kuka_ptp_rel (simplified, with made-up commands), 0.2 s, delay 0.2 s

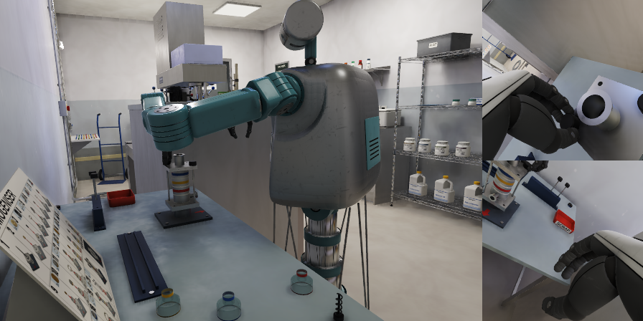R joints 96 55 -83 127 77 -63 31, 421 -129 258, 0 0 -100, 71 71 0, 38, tips 14 20 124, 24 73 125, 7 73 125. L joints 58 66 -47 111 85 -66 -9, 467 270 207, 0 0 -100, -68 74 0, 18, tips 15 -32 124, 24 -65 126, 6 -66 124. Torso joints 366. Base. Camera -372 1018 393, 56 -81 -18, -82 -57 -3

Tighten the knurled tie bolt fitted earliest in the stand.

R: PTP_REL {A1 0.02, A2 0.05, A3 0.01, A4 0.11, A5 -0.02, A6 -0.02, A7 0.07}
L: PTP_REL {A1 3.07, A2 -5.29, A3 -0.39, A4 -8.68, A5 5.63, A6 -10.27, A7 -18.15}
L: GRIP(0.5)
L: SET_thumb({thumb_x -0.6, thumb_y 1.7, thumb_z 1.3})
L: SET_middle({middle_x 0.7, middle_y -1.3, middle_z 0.6})
